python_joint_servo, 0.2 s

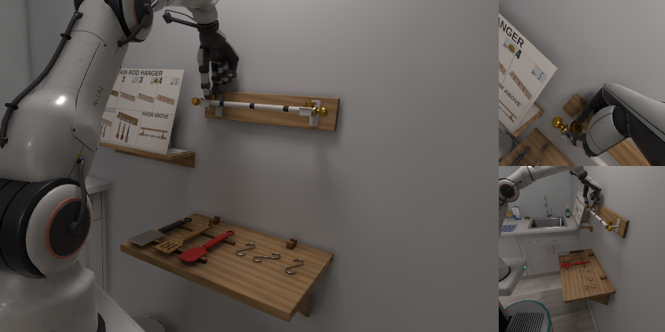R joints -31 26 49 -28 80 -14, 675 372 462, 0 0 -100, 92 38 0, 13, tips 24 43 176, 22 90 178, 9 63 98, -14 59 88, -30 58 79. Torso joints 574. Base. Camera -42 -453 448, 73 65 -20, 67 -74 7
arm.servo_j([-0.542, 0.459, 0.862, -0.496, 1.391, -0.236])
arm.gripper.move(0.013)
arm.move_thumb(0.024, 0.043, 0.176)
arm.move_index(0.022, 0.090, 0.178)
arm.move_middle(0.009, 0.063, 0.098)
arm.move_ring(-0.014, 0.059, 0.088)
arm.move_little(-0.030, 0.058, 0.079)
torso.move(0.574)
base.move(0.000, 0.000, 0.000)

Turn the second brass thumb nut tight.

arm.servo_j([-0.542, 0.460, 0.860, -0.496, 1.393, -0.237])
arm.gripper.move(0.010)
arm.move_thumb(0.009, 0.046, 0.176)
arm.move_index(0.036, 0.087, 0.178)
arm.move_ring(-0.014, 0.059, 0.087)
